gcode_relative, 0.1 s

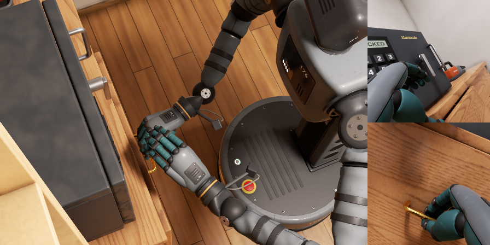R 449 -70 553, 60 34 -73, 77 1 64, 0, tips 16 44 123, 21 54 126, 5 47 123, -12 47 122, -27 53 109. L 424 2 800, 29 -79 -54, -28 46 -84, 73, tips 15 -3 124, 21 -91 126, 4 -91 125, -12 -91 121, -28 -93 108. Camera 580 446 2126, -15 -33 -93, -93 38 1

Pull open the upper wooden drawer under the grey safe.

T1 G91 G1 X-21.6 Y0.5 Z0.2
T2 G91 G1 X0.0 Y0.0 Z0.0 A0.0 B0.0 C0.0 S72.9
